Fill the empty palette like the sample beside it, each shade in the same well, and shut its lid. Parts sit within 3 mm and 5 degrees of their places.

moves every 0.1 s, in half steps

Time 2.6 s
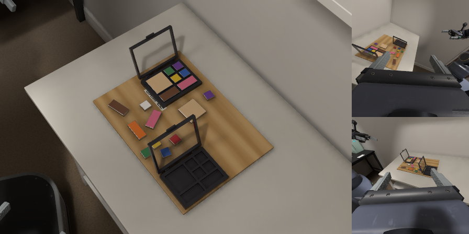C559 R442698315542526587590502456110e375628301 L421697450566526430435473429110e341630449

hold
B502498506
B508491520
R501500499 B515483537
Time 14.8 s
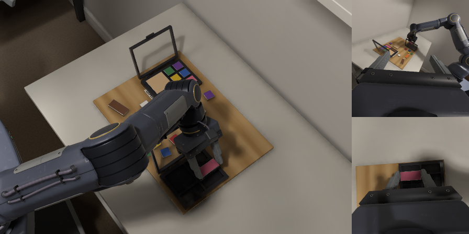C559 R529764370533585458421500438058e478673335 L417697456582526449456473415110e340630435

R499498499
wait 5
R503500494
R508502488
R511506482501502501500
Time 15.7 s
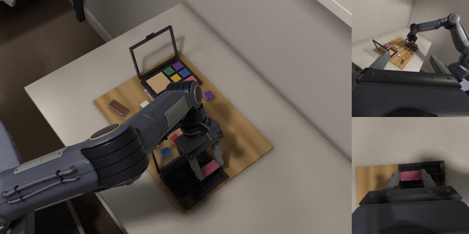C559 R529765369533585458421500438058e478674335 L417697456582526449456473415110e340630435

R511506482
R510510485
R506512489
R503514492
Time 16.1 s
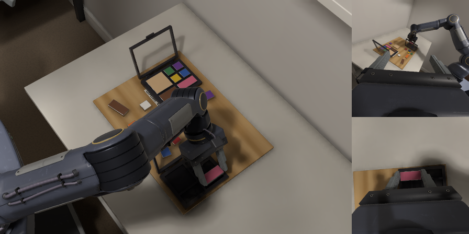C559 R532767366532585458421500439058e479675333 L417697456582526449456473415110e340630435

R500512494
R500514497
R499512499
hold
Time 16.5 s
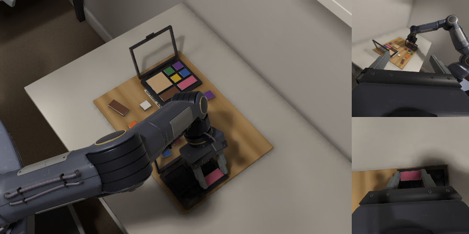C559 R532770365532585458421500439058e480676334 L417697456582526449456473415110e340630435

R499504499
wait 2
R497498500500500500510
R497498500500500500509
hold
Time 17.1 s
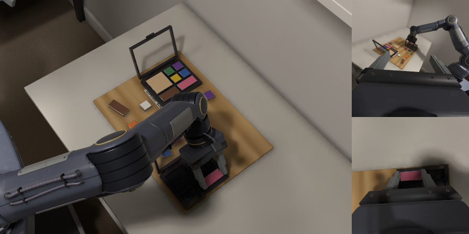C559 R532770365532585458421500439058e480677334 L417697456582526449456473415110e340630435

hold
hold
hold
R499496499
R499480501
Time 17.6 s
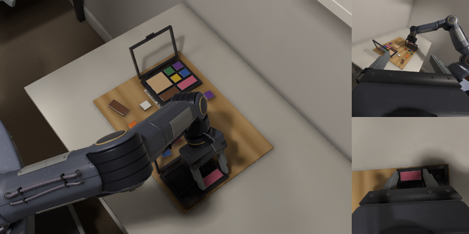C559 R532770366532585458421500439067e480677334 L417697456582526449456473415110e340630435

R494460505
R487438515499502499500e487474498
R476424525497504497500
R466414540496506496500
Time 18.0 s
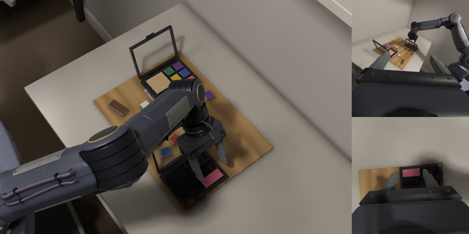C559 R529759369532584457420500440067e477671334 L417697456582526449456473415110e340630435

R457412551496506496500
R450420560493508495500
R441428566490510495500
R432442574489512494500
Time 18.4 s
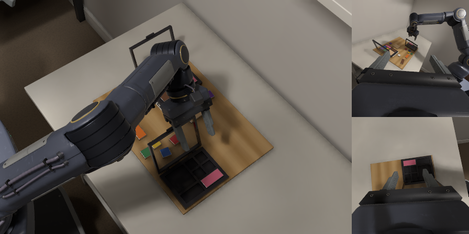C559 R521744379532582452417500444067e472665343 L417697456582526449456473415110e340630435

R431456572488514492500
R428480569488516492500
R431502558488516492500
R442530537486514494500e475528570
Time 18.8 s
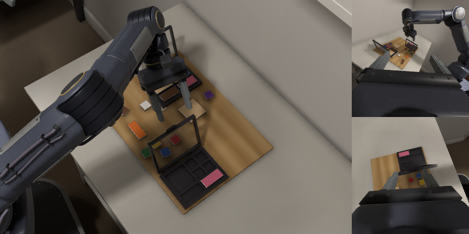C559 R504737396531575441411500454067e466667359 L417697456582526449456473415110e340630435

R454550515486512494500e481530559
R471570489490512495500
R484586468492510497500
R500582456496506498500
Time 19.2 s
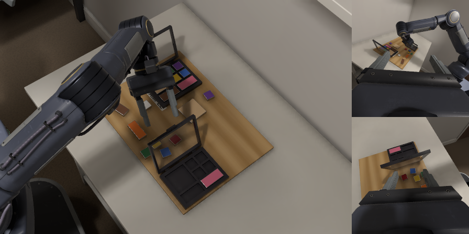C559 R498751396528568432408500462067e465674368 L417697456582526449456473415110e340630435

R506568456499504499500
R507546466499502499500
R504532477
R503514489
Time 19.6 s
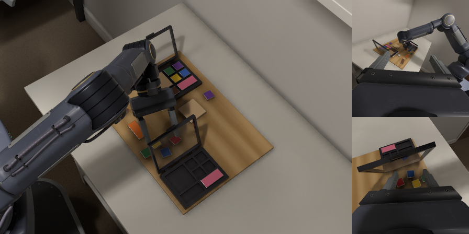C559 R499762389527567431407500463067e468679367 L417697456582526449456473415110e340630435

hold
hold
hold
R503514492501500501468
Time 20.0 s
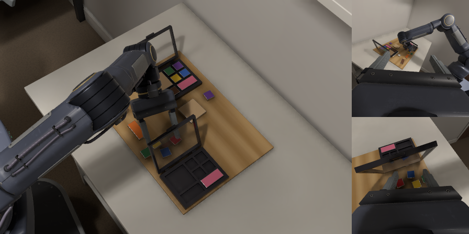C559 R499763388527567431407500463067e468679366 L417697456582526449456473415110e340630435

R505528485501498501500
R505534482
R503530486
R505524490
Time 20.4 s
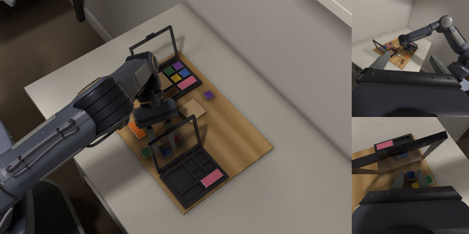C559 R500770386527567431407499463035e470682366 L417697456582526449456473415110e340630435

R503514494
R500506497
hold
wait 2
R499498499500498500487
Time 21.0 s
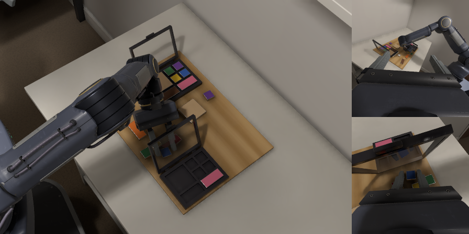C559 R501771385528567431407500462035e470683366 L417697456582526449456473415110e340630435

hold
hold
hold
hold
hold
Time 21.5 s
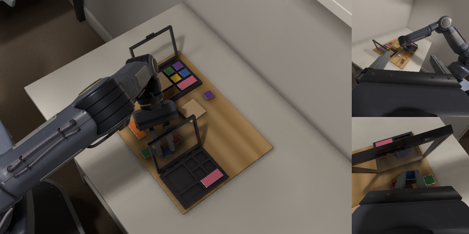C559 R501771385528567431408500462025e470683366 L417697456582526449456473415110e340630435

R497484503501492499496
R494466508501482499500
R487448518500472500500
R482442525500466500500
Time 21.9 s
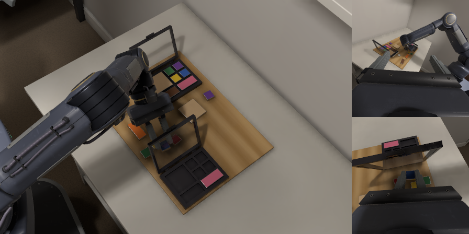C559 R499765387536567435413500451025e468677365 L417697456582526449456473415110e340630435

R479440527500462500500
R479442527500460500500
R481446523500462500500
R482448522500462500500
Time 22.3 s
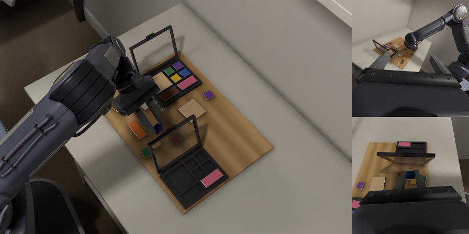C559 R495752394555567450432500426025e463665362 L417697456582526449456473415110e340630435

R484448518500462500500
R487450512500462500500
R490454507500462500500
R493458501500462500500
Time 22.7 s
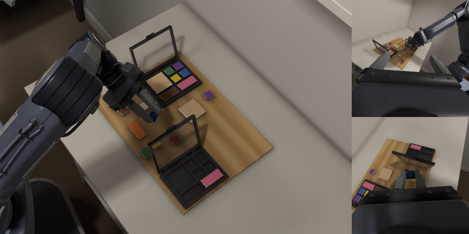C559 R492742397567567467456500410025e459655356 L417697456582526449456473415110e340630435

R497462494500462500500
R503464489500462500500e494466437
R509468481500460500500
R514474471500462500500
